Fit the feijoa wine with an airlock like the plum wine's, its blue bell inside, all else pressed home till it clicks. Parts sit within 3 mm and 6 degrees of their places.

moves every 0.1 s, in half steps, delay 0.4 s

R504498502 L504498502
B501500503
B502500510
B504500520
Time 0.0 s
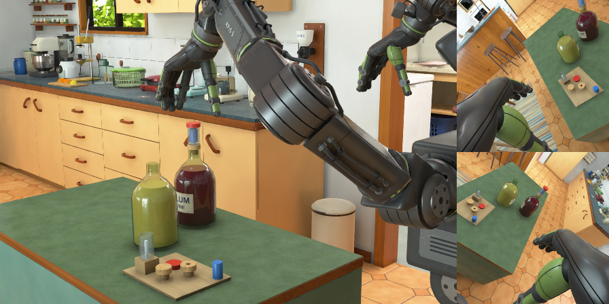C512 R584542594501600500434501575096t515488623i521606624m504606625r487607622l472604602e658513624 L484542546500600500567500426096t515512623i521394624m504394625r487393622l472396602e522530465

B506500531
R500500500 B508499540
B510499548
B512500556
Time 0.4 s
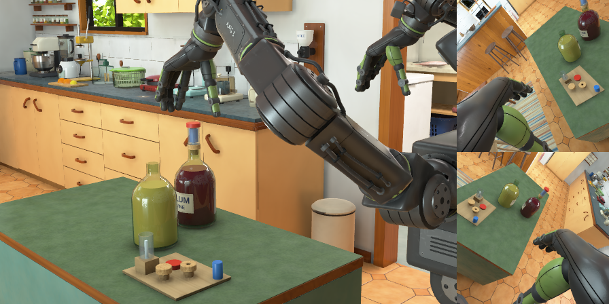C512 R582542593501600500431501573096t515488623i521606624m504606625r487607622l472604602e654513626 L483542542500600500569500428096t515512623i521394624m504394625r487393622l472396602e523530463

B514500563
L500498500 B514500569
B515500573
B516500576
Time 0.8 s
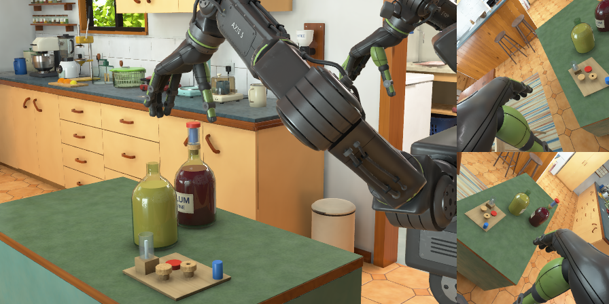C512 R569542589501600500420501560096t515488623i521606624m504606625r487607622l472604602e637513633 L480542522500600500581500441096t515512623i521394624m504394625r487393622l472396602e531530452

B516500578
B516500578
B516500577
B516499575
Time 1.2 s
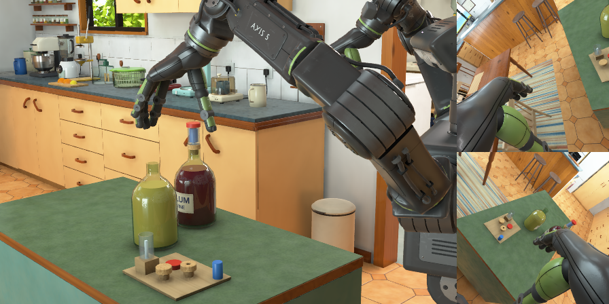C512 R554542581501600500410501543096t515488623i521606624m504606625r487607622l472604602e609513638 L480542498500600500591500458096t515512623i521394624m504394625r487393622l472396602e546530439

B515499572
B514500567
B513500561
B511500554
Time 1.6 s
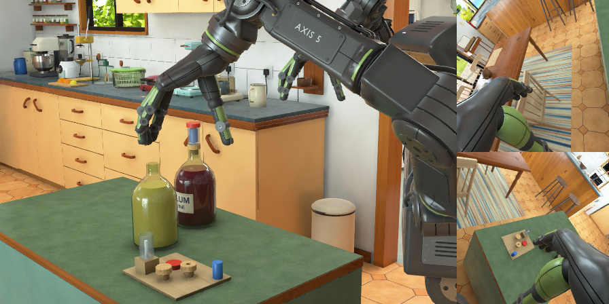C512 R537542567501600501402501517096t515488623i521606624m504606625r487607622l472604602e579513637 L488543467500600501599500483096t515512623i521394624m504394625r487393622l472396602e566530428

B509500546
B508500538
B506499528
B504499518
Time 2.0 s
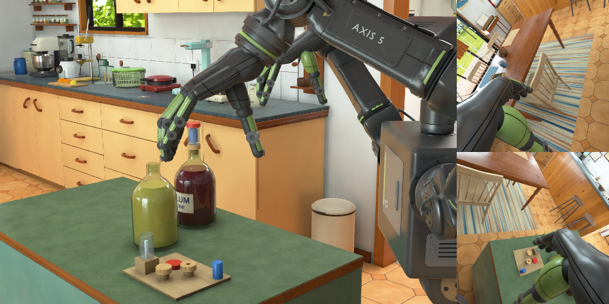C512 R529542556501600501400501501096t515488623i521606624m504606625r487607622l472604602e556513630 L497543449500600501600500500096t515512623i521394624m504394625r487393622l472396602e582530423

R502498505 B501500508
hold
hold
hold
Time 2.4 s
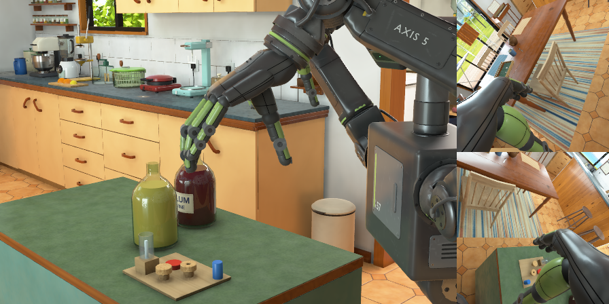C512 R525542549501600501400501492096t515488623i521606624m504606625r487607622l472604602e545513626 L503543440500600501600500509096t515512623i521394624m504394625r487393622l472396602e591530422

hold
hold
hold
Ri501500500r500495501
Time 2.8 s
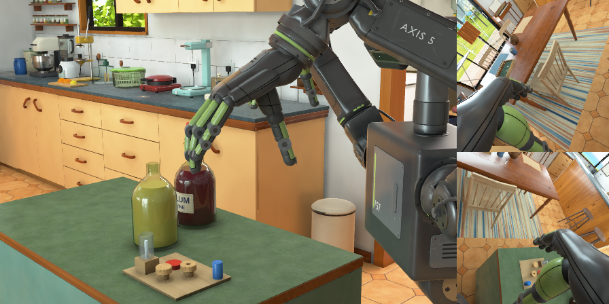C512 R526542549501600501400501491096t515488623i521606624m504606625r487607622l472604602e545513626 L504542440500600500600500509096t515512623i521394624m504394625r487393622l472396602e591530422

Rm501500500r500472499l501485506
Ri502500500m502500500r501440477l505454502
Rr502442452l507437477
Rr505468448l506454454
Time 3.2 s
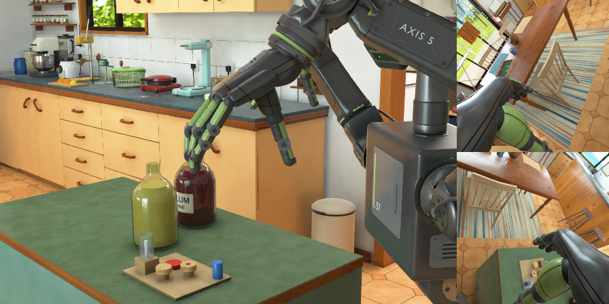C512 R525542549501600501400501492096t515488623i521606624m504606625r487606622l472604602e545513626 L504542440500600500600500509096t515512623i521394624m504394625r487393622l472396602e591530422

Rr502493469l504483460
Rl501499481
Rr500500498l500501494
R498500506t500509501i500488501m500491500r500500498l501500496
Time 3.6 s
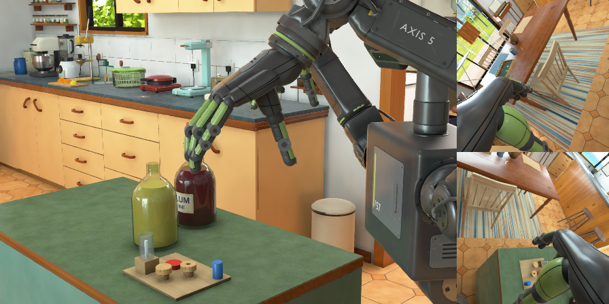C512 R526542549501600501400501492096t515488623i523605624m506606625r490540578l478539582e545513626 L504542440500600500600500509096t515512623i521394624m504394625r487393622l472396602e591530422

R487508514t500512501i500485501m500488500
R476518525t500513501i501487500m500488500
R463530536t500512500i501489500m500488500
R452540545t500511500i500495500m500488500
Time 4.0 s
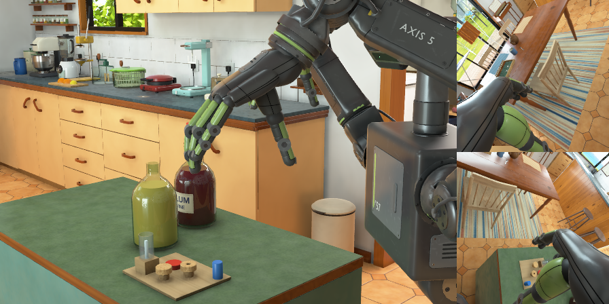C512 R525542549501600501400501492096t515490624i523602625m506604625r490540567l478539561e545513626 L504542440500600500600500509096t515512623i521394624m504394625r487393622l472396602e591530422

R445550551t500505500i500495500m500495500
R441556555t500504500i500497500m501496500
R440558557t500507500i500495500m500497500r500500499l500500499e492554553
R441558555t500501500i500499500m500498500r499500500l500501500e497552551
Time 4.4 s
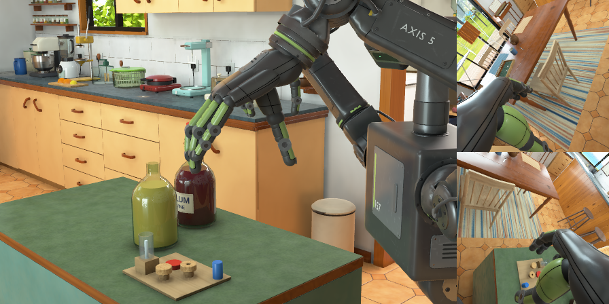C512 R517549556501600501400501491065t515506624i524586625m506587625r490540566l479539560e542520633 L504542440500600500600500509096t515512623i521394624m504394625r487393622l472396602e591530422

R441558555499500502500t500501500m500499500e499554548
R440556557t500498500r500500501
R440556557
R440558557
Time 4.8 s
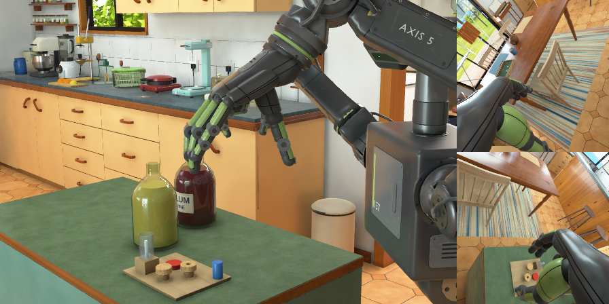C512 R504562568501600501400501491055t515512624i524582625m506583625r490540566l479539559e539532645 L504542440500600500600500509096t515512623i521394624m504394625r487393622l472396602e591530422

R439558554
R439556554l500499500
R441556555
R441558555
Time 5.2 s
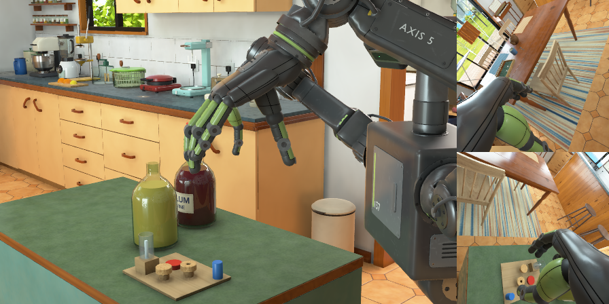C512 R490575580501600501400501491057t515511624i524583625m506583625r490540566l479540560e540544654 L504542440500600500600500509096t515512623i521394624m504394625r487393622l472396602e591530422

R441558555
R441556555e509528515
R441556555e508524512
R441556555499500502500
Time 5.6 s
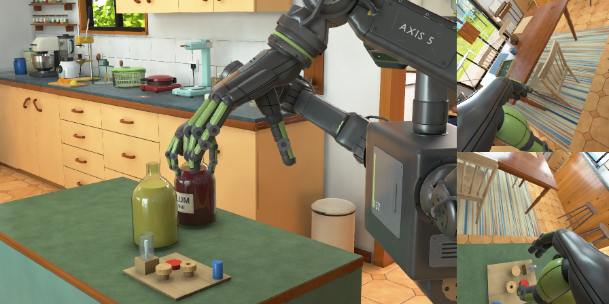C512 R475590594501600501400501491057t515511624i524583625m506583625r490540566l479539560e541554659 L504542440500600500600500509096t515512623i521394624m504394625r487393622l472396602e591530422

R442556553
R443558552
R446558549
R453554543
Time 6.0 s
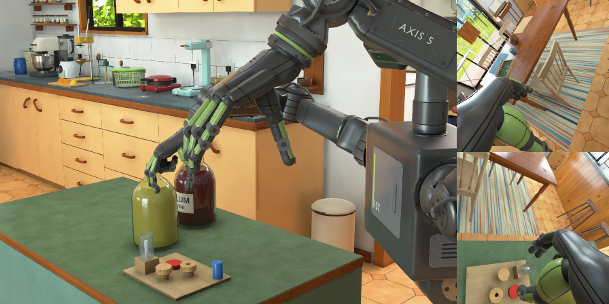C512 R463602605501600500400501490057t515511624i524583625m506583625r490540566l479539560e542561661 L503542440500600500600500509096t515512623i521394624m504394625r487393622l472396602e591530422

R466548533
R477540523
R491530511
R499520502
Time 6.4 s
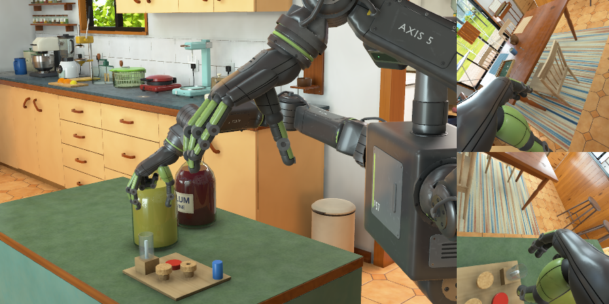C512 R451615615501600500400501490057t515511624i524583625m506583625r490540566l479539560e539566660 L503542440500600500600500509096t515512623i521394624m504394625r487393622l472396602e591530422

hold
hold
hold
R502498501
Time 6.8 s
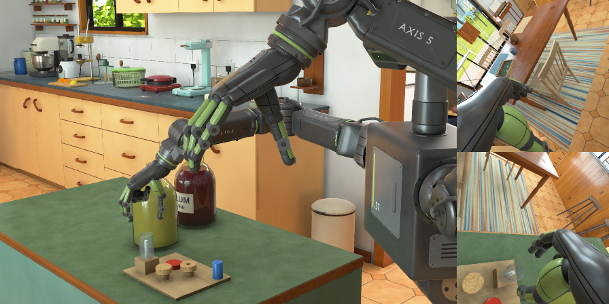C512 R448623618501600500400501490057t515511624i524583625m506583625r490540566l479539560e538568660 L504542440500600500600500509096t515512623i521394624m504394625r487393622l472396602e591530422

hold
hold
R504496502
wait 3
R502512496t500504500i500498500m500498500
R502528494499500502500t501517498i499492499m500492498r500501498l500501498
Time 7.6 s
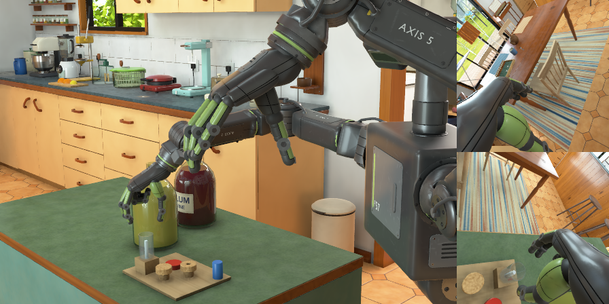C512 R448623619501600500400501490057t515511624i524583625m506583625r490540566l479539560e538568660 L503542440500600500600500509096t515512623i521394624m504394625r487393622l472396602e591530422

R502536494t500508500i500496500m500496500r500500499l500500499
R502534496t501520496i499489499m500489498r500500497l501501498
R502534496t499493501i500502501m500502501r500500501l501500501e492502494
R503532499e493502495
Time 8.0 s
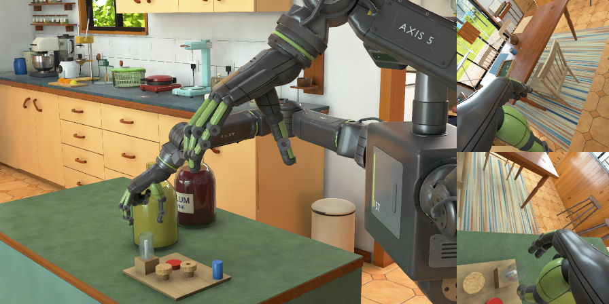C512 R448626618500600500400500490049t515516624i524580625m506580625r490540566l478539559e538569660 L504542440500600500600500509096t515512623i521394624m504394625r487393622l472396602e591530422

R502528501t500486501
R500518500t500494500
R500504500t500498500
R502500501
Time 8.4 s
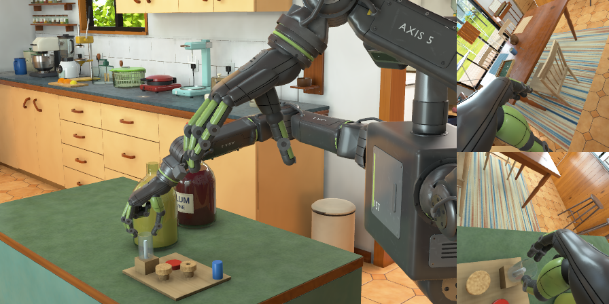C512 R448634617500600500400500490043t515519624i523577626m506577625r490540566l479539559e537571659 L504542440500600500600500509096t515512623i521394624m504394625r487393622l472396602e591530422

Rt500501500
hold
hold
hold
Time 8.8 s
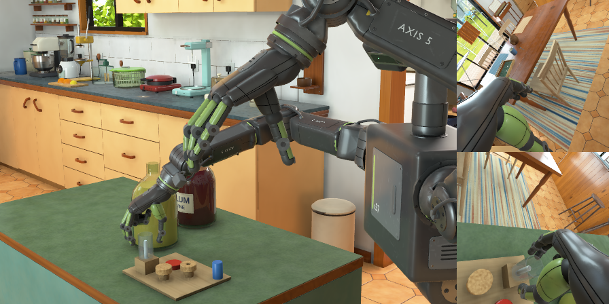C512 R448637617500600500400500490050t515513624i523579626m506579625r490540566l479539560e537572659 L503542440500600500600500509096t515512623i521394624m504394625r487393622l472396602e591530422

Rt500505500i500494499m500495500
hold
Rt500505500i500495500m500495500
Rt500504500i500496500m500495500
Rt500504500i500496500m500495500
Rt500504500i500495500m500495500
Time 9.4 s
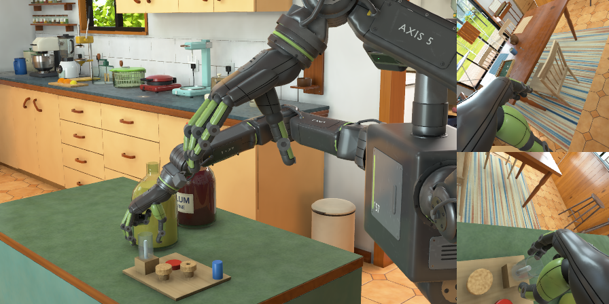C512 R448637617500600500400500490041t515518624i523574625m506575625r490540566l479539560e537572659 L503542440500600500600500509096t515512623i521394624m504394625r487393622l472396602e591530422

Rt500504500i500496500m500495500
Rt500499500i500501500m500495500
Rt500503500i500499500m500499500
Rt501509498i500496499m500498498r500500498l500500499
